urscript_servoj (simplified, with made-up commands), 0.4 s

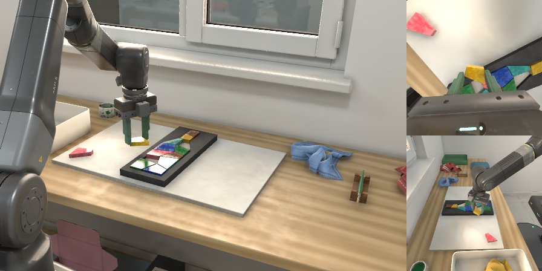R joints -20 47 74 0 59 -48, 614 133 78, 1 0 -100, 93 -36 1, 46. Torso joints 378. Base. Camera -330 -565 605, 81 42 -41, 47 -88 3
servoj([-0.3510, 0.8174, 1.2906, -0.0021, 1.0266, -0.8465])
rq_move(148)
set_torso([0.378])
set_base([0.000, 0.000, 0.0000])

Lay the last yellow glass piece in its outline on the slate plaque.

servoj([-0.2841, 0.7787, 1.3764, -0.0048, 0.9812, -0.3213])
rq_move(172)
